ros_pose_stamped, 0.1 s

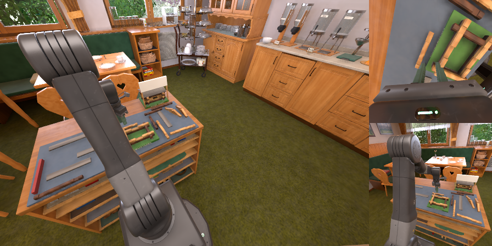R 578 -27 862, -1 0 -100, -87 -49 1, 26. Base. Camera -99 -44 1402, 61 -38 -70, -53 -85 0
pose: {position: {x: 0.5783, y: -0.0271, z: 0.8625}, orientation: {x: 0.863, y: -0.505, z: -0.001, w: 0.003}}
gripper: {position: 0.0259}
base: {forward: 0.0000, left: 0.0000, turn_left: 0.000}

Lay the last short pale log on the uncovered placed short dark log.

pose: {position: {x: 0.5906, y: -0.0296, z: 0.8578}, orientation: {x: 0.819, y: -0.574, z: -0.002, w: 0.004}}
base: {forward: -0.0001, left: 0.0001, turn_left: 0.000}
